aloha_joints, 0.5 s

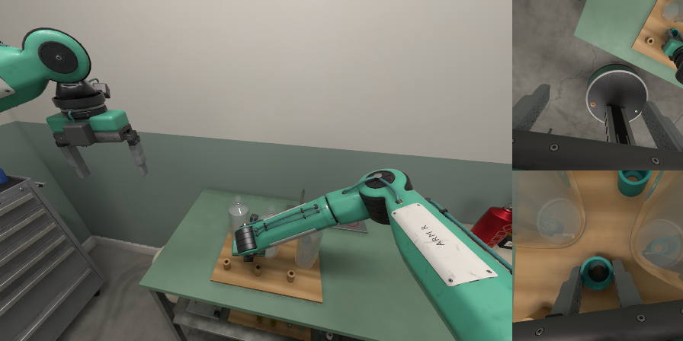R joints 87 12 -121 93 54 -60 -76, 612 -7 34, 44 -1 -90, -7 -100 -2, 35. L joints 117 53 -88 105 113 -107 57, 514 275 479, 0 0 -100, 0 -100 0, 110. Torso joints 672. Base. Camera 145 -4 704, 84 -5 -54, -6 -100 0
[2.045, 0.919, -1.542, 1.840, 1.968, -1.876, 0.987, 1.00, 1.514, 0.206, -2.118, 1.625, 0.938, -1.045, -1.330, 0.32, 0.672, 0.000, 0.000, 0.000]

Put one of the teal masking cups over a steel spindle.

[2.045, 0.919, -1.542, 1.841, 1.968, -1.876, 0.988, 1.00, 1.565, 0.229, -2.094, 1.690, 0.975, -1.084, -1.333, 0.27, 0.672, 0.000, 0.000, 0.000]
